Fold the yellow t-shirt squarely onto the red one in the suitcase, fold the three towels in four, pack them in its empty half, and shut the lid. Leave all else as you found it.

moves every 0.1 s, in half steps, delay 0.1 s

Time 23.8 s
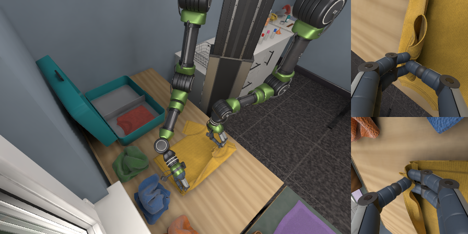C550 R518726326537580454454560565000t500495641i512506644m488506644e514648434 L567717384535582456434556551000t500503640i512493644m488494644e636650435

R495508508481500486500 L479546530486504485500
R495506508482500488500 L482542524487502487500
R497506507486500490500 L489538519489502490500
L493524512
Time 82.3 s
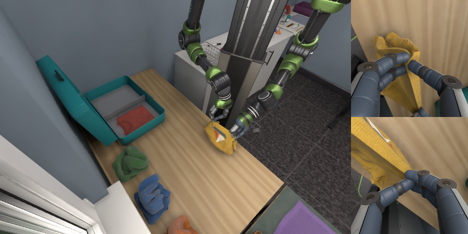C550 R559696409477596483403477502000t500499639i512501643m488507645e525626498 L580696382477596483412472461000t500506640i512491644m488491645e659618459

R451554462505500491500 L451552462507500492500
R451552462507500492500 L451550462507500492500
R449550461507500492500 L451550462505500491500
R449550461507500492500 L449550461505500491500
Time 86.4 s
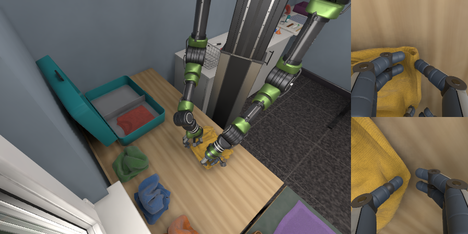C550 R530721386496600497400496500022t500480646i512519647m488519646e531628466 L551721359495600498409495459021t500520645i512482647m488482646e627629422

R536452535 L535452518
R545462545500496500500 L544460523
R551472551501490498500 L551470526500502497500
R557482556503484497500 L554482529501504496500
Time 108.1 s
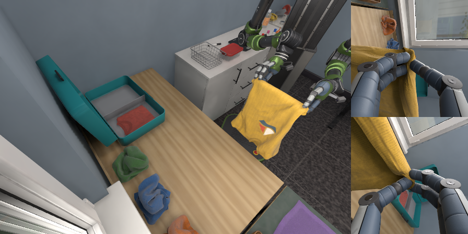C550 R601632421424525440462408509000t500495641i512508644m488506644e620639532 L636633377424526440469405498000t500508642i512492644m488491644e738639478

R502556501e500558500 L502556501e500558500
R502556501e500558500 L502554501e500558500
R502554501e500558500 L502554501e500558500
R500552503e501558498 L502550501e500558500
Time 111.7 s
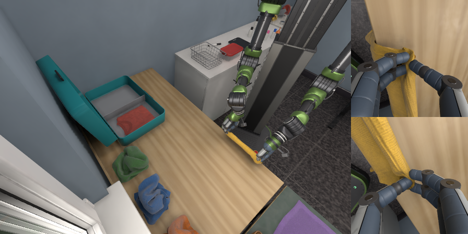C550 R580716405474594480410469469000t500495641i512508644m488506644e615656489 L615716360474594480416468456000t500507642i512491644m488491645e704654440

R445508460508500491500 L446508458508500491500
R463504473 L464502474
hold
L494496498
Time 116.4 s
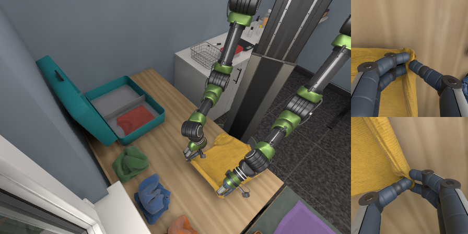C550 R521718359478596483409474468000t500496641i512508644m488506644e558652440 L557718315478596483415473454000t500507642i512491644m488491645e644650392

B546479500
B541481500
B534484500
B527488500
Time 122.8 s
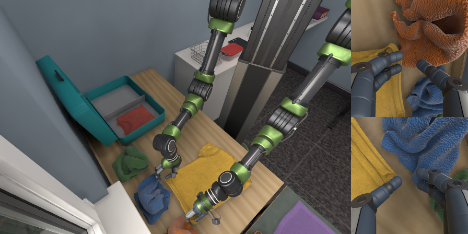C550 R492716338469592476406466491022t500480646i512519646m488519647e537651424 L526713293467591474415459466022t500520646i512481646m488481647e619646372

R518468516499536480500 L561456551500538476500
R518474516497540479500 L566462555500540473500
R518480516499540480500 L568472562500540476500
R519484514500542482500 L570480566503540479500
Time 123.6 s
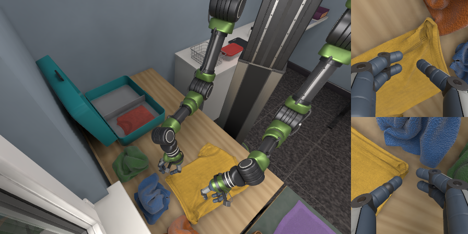C550 R498711342481597487407486533022t500480646i512519646m488519647e538653429 L547706313481597487402482505022t500520646i512481646m488481647e634654384

R515496516505542483500 L574500573507536483500
R517496515505542483500 L574500573507536483500
R517498515505542483500 L574500573506536481500
R517500515503542481500i500501500 L573502572506536481500
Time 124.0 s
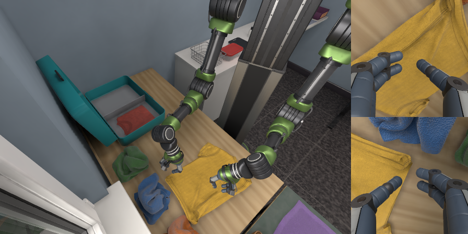C550 R500710344489599493416494554022t500480646i512519646m488519647e539654431 L559706324488599492403490524022t500520646i512481646m488481647e640656390

R518504516503542484500 L571508573506536484500
R518506516503542487500t500499499i500502500m500501500 L570512575506536487500
R520508517505542488500 L566516574508536488500
R519510514505540491500t500498500m500502500 L560518571506534490500
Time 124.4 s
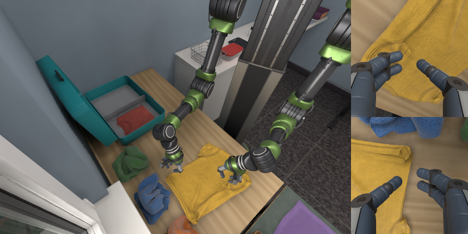C550 R503711347496600497430499572024t500479645i512520646m488520647e540655434 L570708336495600497409497542022t500520646i512481646m488481647e645658396

R518510516504536493500 L554520563505528491500
R516510512502528494500 L545518555504522493500
R511506509501518496500 L531512538504514495500
R506504505
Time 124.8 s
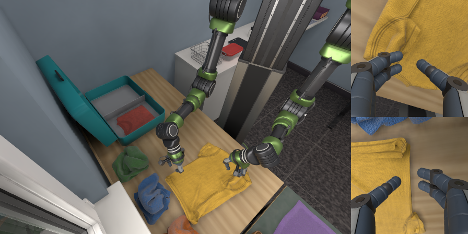C550 R506713349500600500444500583026t500478646i512521647m488521647e543656437 L578711345499600500416500554022t500520646i512481646m488481647e650658401

hold
hold
hold
hold
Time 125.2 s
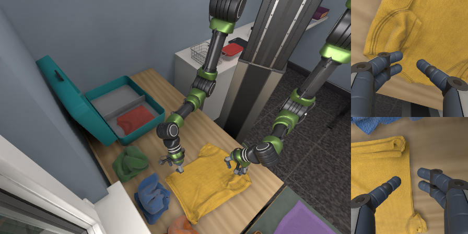C550 R506714349500600500445500583026t500478646i512521647m488521647e543656437 L578711346500600501417499555022t500520646i512481646m488481647e650658401

L506504500498502499500
L510508498498504499500t500501500i500499500m500499500
L517516493498508499500
R502498501 L521522492498510499500
L523526489498512499500
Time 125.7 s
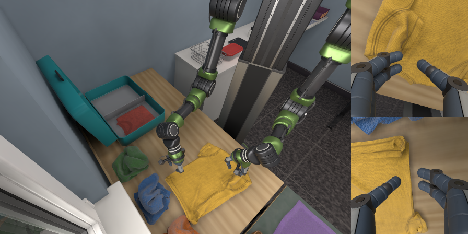C550 R506713349500600500445500583026t500478646i512521647m488521647e543656437 L580713345500600500418500557023t500521646i512480646m488480647e650658401

L526528488498514499500t500501500i500499500m500499500
L526528488498514499500
L526528488498512499500
L525528490498510499500
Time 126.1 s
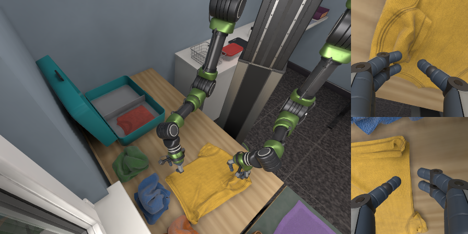C550 R506713349500600500445500583026t500478646i512521647m488521647e543656437 L584717343501600499422501563025t500522646i512480646m488480647e650658401

L522530493498508499500
L521532497
L520534499
L516536500
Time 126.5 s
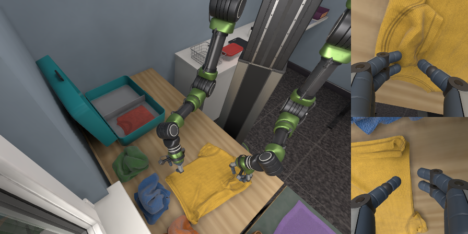C550 R506713349500600500445500583026t500478646i512521647m488521647e543656437 L587722342501600499425502566025t500522646i512479646m488479647e650658401

L511536502
L507532501
L504524501
L502516501
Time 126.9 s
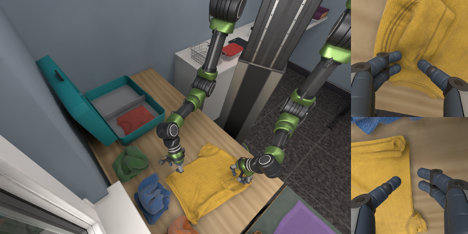C550 R506713349500600500445500583026t500478646i512521647m488521647e543656437 L589728342501600499425502566025t500522646i512479646m488480647e650658401

hold
hold
Lm500498501
Li500499501
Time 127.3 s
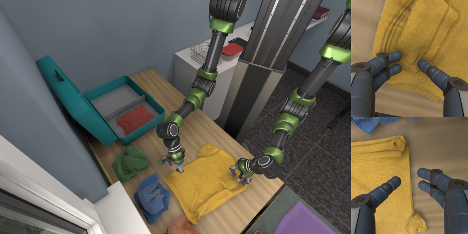C550 R506713349500600500445500583026t500478646i512521647m488521647e543656437 L589728342502600498425503566025t500522646i512480646m488480646e650658401

hold
Lt500496499i500501500m500501500
L499504504t500490497i500506499m500505499
Lt500481492i500513495m500512496
L498504506t500474487i500521492m500520493
L498502506t500475485i500522490m500522491
L498500506t500483491i500516494
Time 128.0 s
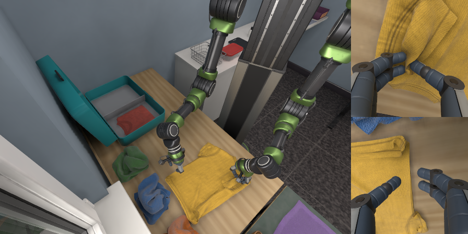C550 R506713349500600500445500583026t500478646i512521647m488521647e543656437 L588729342502600498425502566000t500504639i512490642m488491643e650658401

L498498506t500483491i500517493m500516493
L498498506m500516493
Lt500482489i500518492m500517492
L499498504t500481489m500518492
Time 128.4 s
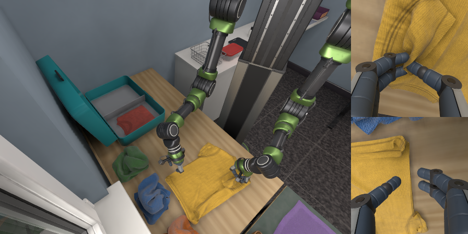C550 R506713349500600500445500583026t500478646i512521647m488521647e543656437 L588729343501600498425502566000t500504639i512491643m488492643e650658401

L499500504
Li500519491
L499500504t500480488m500519491
hold
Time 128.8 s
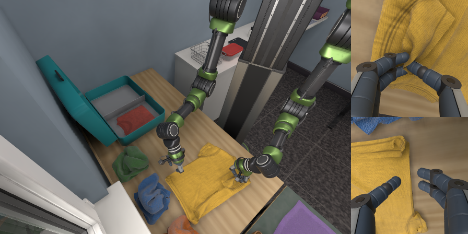C550 R506713349500600500445500583026t500478646i512521647m488521647e543656437 L587729343501600498425502566000t500504640i512491644m488492644e650658401

L500498503
hold
Li500520490
Lm500519490
hold
hold
Lt500479487
hold
L503500503
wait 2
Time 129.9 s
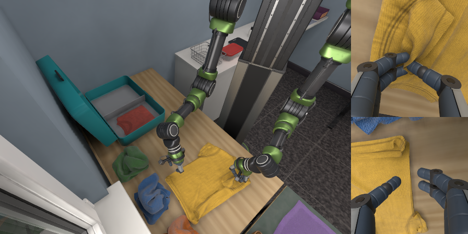C550 R506713349500600500445500583026t500478646i512521647m488521647e543656437 L587729343501600498425502566000t500504640i512492644m488492644e650658401

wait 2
L500492503
L499486504
L496480507
L495478512
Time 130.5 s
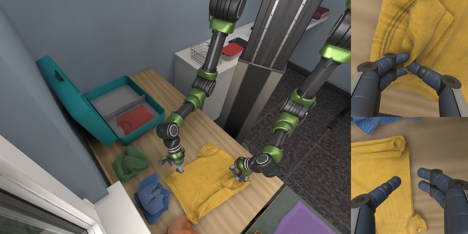C550 R506713349500600500445500583026t500478646i512521647m488521647e543656437 L587728344501600498425502566000t500504640i512492644m488492644e651658402

L491480516
L488482519
L487486523
L486488525
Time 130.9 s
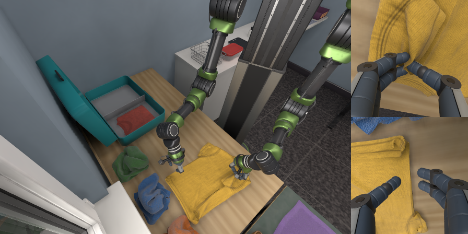C550 R506713349500600500445500583026t500478646i512521647m488521647e543656437 L586725346502600498425502566000t500504640i512492644m488492644e651658403

L486490528
L485492529
L484496531
L485498529
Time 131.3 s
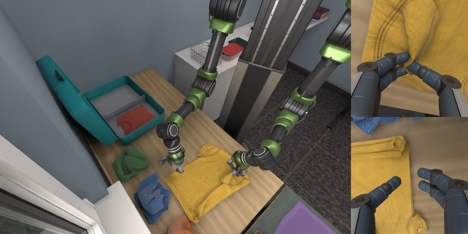C550 R506713349500600500445500583026t500478646i512521647m488521647e543656437 L583723350502600498425502566000t500504640i512492644m488492644e652658404

L485500529
L485502529
L485502529
L486504528
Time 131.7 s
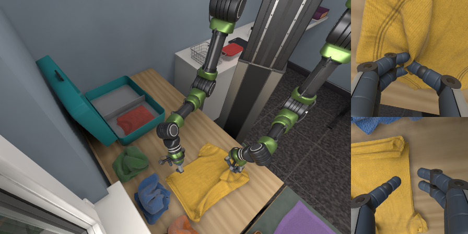C550 R506713349500600500445500583026t500478646i512521647m488521647e543656437 L581724355502600498425502566000t500504640i512492644m488492644e653658405

L487504523
L490504520
L492502515
hold
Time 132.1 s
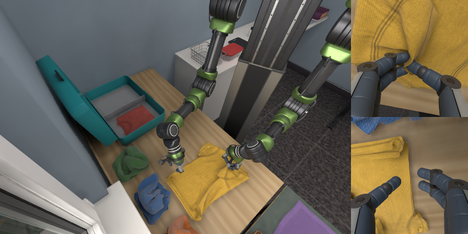C550 R506713349500600500445500583026t500478646i512521647m488521647e543656437 L579724358502600498425502566000t500504640i512492644m488492644e654658406

hold
hold
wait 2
L503500497
L504502493
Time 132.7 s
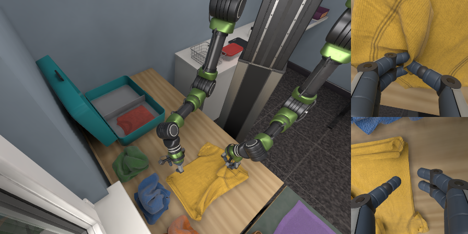C550 R506713349500600500445500583026t500478646i512521647m488521647e543656437 L578724359501600498425502566000t500504640i512492644m488492644e654658406

L503502487
L505504483
L504504480
L504504480
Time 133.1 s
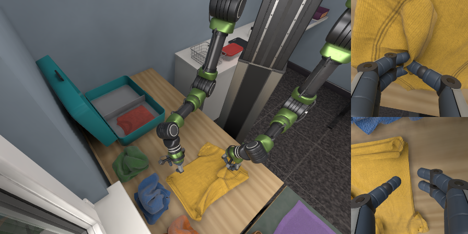C550 R506713349500600500445500583026t500478646i512521647m488521647e543656437 L579725356501600499425502566000t500504640i512492644m488492644e653658405

L504504480
L507504480
L506506481
L507506483
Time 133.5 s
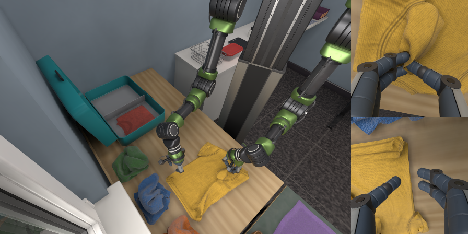C550 R506713349500600500445500583026t500478646i512521647m488521647e543656437 L579726353501600499425502566000t500504640i512492644m488492644e652658403

L506506484
L505504486
hold
hold
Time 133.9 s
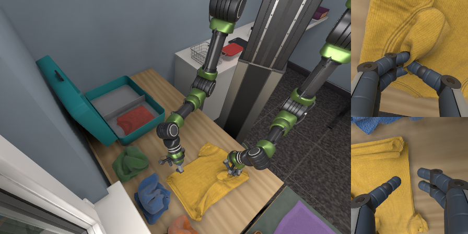C550 R506713349500600500445500583026t500478646i512521647m488521647e543656437 L580727350501600499425502566000t500504640i512492644m488492644e650658402

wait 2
L499498507
L498500514t500480488i500519491m500518491
L497500519t500481489i500518491m500517491
L496502520t500482490i500517492m500517492
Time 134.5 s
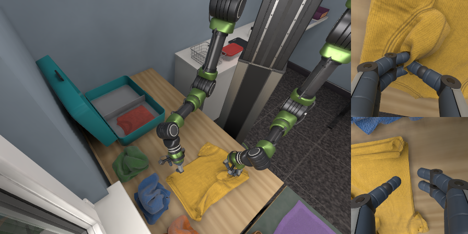C550 R506713349500600500445500583026t500478646i512521647m488521647e543656437 L580727351502600498425502566000t500504640i512492644m488492644e651658403

L494502516t500488494i500512495m500512495
L492502515t500503502i500501500m500499500
L492502512t500513505i500492502m500492502
L492502512t500515505i500491502m500490502
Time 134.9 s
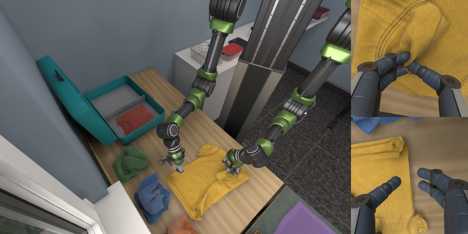C550 R506713349500600500445500583026t500478646i512521647m488521647e543656437 L579727353502600498425502566000t500505641i512491645m488491645e651658403

L492498512t500519504i500487502m500486502
L494494513t500508501i500494501m500494501
L492486515t500504500i500495500m500495500
L492478515i500498500m500499500
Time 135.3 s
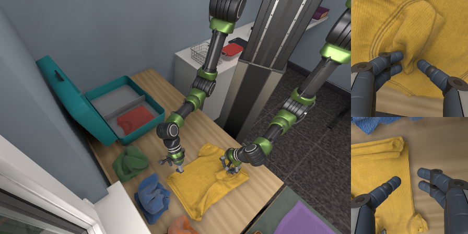C550 R506713349500600500445500583026t500478646i512521647m488521647e543656437 L577727355502600498425502566025t500523646i512481647m488480647e652658404

L491472516
L491470519
L489470525500498500500
L486472528502496501500
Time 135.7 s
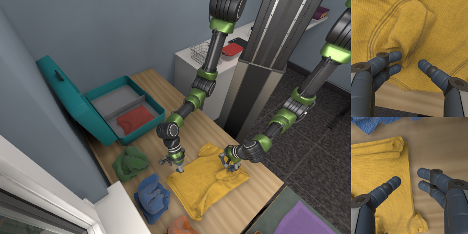C550 R506713349500600500445500583026t500478646i512521647m488521647e543656437 L576723358502600498425502566026t500522646i512479646m488479647e652658404

L484474531502496501500
L481476531503496503500
L481478534502496501500
L479480533502494501500
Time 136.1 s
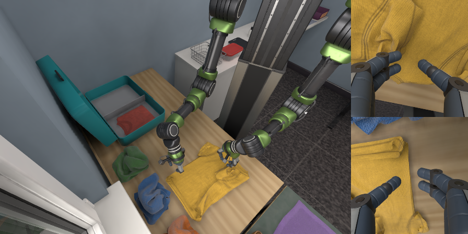C550 R506713349500600500445500583026t500478646i512521647m488521647e543656437 L573719362501600499424501565026t500522646i512479646m488479647e654658405

L480482535502494501500
L480486535502494501500
L478490537502496501500
L478494537502494501500
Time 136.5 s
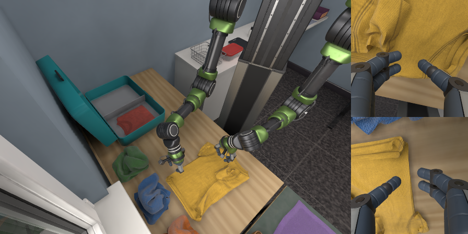C550 R506713349500600500445500583026t500478646i512521647m488521647e543656437 L569717368501600500422501562026t500522646i512479646m488479647e654658406

L477496536
L477498536502494501500
L477498536499494502500
L477500538499494502500
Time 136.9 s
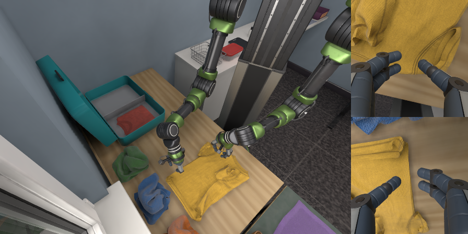C550 R506713349500600500445500583026t500478646i512521647m488521647e543656437 L566716373500600500420500560026t500522646i512479646m488479647e654658406

L477500538
L477500538500494500500
L477500536
L478500534502494501500
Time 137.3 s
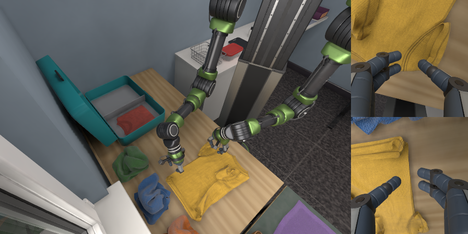C550 R506713349500600500445500583026t500478646i512521647m488521647e543656437 L562716379500600500418500558026t500522646i512479646m488479647e654658405

L481500531502496501500
L485500527502496501500
L490500518
hold
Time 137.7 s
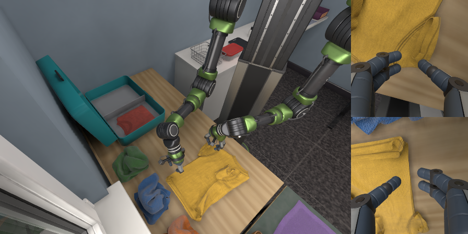C550 R506713349500600500445500583026t500478646i512521647m488521647e543656437 L559716384500600500417500555026t500522646i512479646m488479647e654658405

hold
hold
hold
L511496488t500499500i500501500m500501500
L520494475500504500500i500499500m500501500
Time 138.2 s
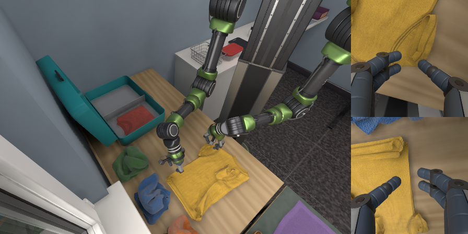C550 R506713349500600500445500583026t500478646i512521647m488521647e543656437 L558717384500600501417499555026t500522646i512479646m488479647e654658405

L531494458500506500500t500495498i500504499m500504499
L536494449500508500500t500497500i500503500m500503500
L540492442500508500500t500495498i500504499m500504499
L544492438498510499500t500488496i500509497m500510497
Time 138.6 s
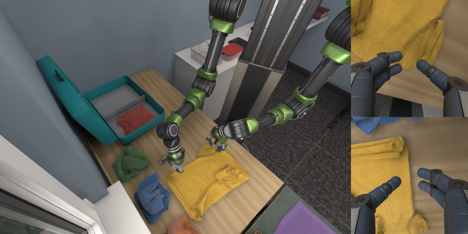C550 R506713349500600500445500583026t500478646i512521647m488521647e543656437 L562716378500600501418499558020t500519645i512482646m488482646e654658406

L545492436498510499500t500499500i500501500m500501500
L547494435498510499500t500493497i500506498m500506498
L547496435500510500500t500504503i500499502m500498502
L547498435500508500500t500497500i500503500m500503500
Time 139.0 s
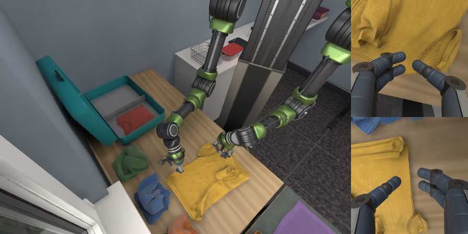C550 R506713349500600500445500583026t500478646i512521647m488521647e543656437 L569715367500600500422500562008t500512643i512487645m488487645e654658406

L548502436500508500500t500490496i500508497m500509497
L548506436498508499500t500501501i500499501m500500501
L547510437498508499500t500505503m500497502
L547514437498508499500t500508504i500495503
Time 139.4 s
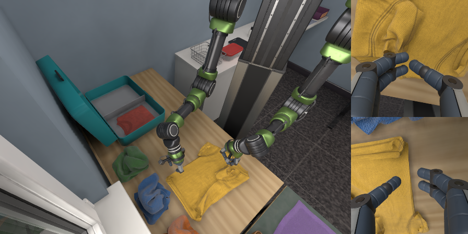C550 R506713349500600500445500583026t500478646i512521647m488521647e543656437 L577715357500600501424499566001t500509642i512490645m488491645e653658405

L544520440500506500500
L543526445500506500500
L537534455m500499500
L529542464
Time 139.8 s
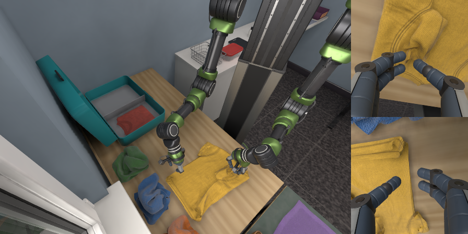C550 R506713349500600500445500583026t500478646i512521647m488521647e543656437 L583719347500600501427499568012t500515645i512486647m488486647e651658402

L520546477
L511544488
L505530497
L502516501
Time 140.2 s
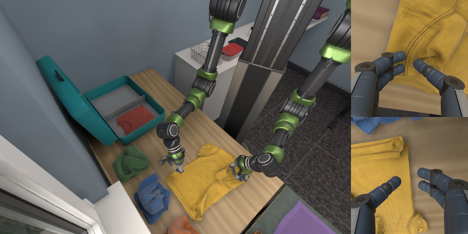C550 R506713349500600500445500583026t500478646i512521647m488521647e543656437 L586726343500600501427499569012t500515645i512486647m488486647e650658400

hold
hold
hold
L496500507
L491500513
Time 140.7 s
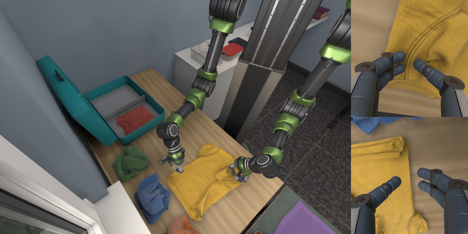C550 R506713349500600500445500583026t500478646i512521647m488521647e543656437 L586727344500600500427500569012t500515645i512486647m488486647e650658400

L484498521
L480498525
L478498528
L476500530
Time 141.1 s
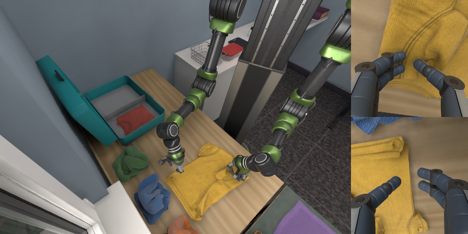C550 R506713349500600500445500583026t500478646i512521647m488521647e543656437 L584727346500600500427500569012t500515645i512486647m488486647e650658401

L476500530
L477500533
L475498531
L477498533
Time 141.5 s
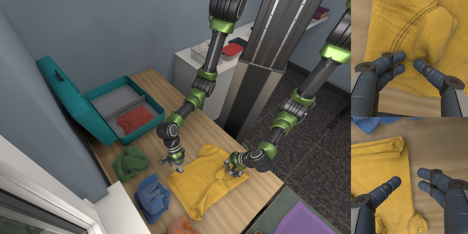C550 R506713349500600500445500583026t500478646i512521647m488521647e543656437 L580727351500600500427500569012t500515645i512486647m488486647e650658402

L475500531
L475500531
L475500531
L475500531
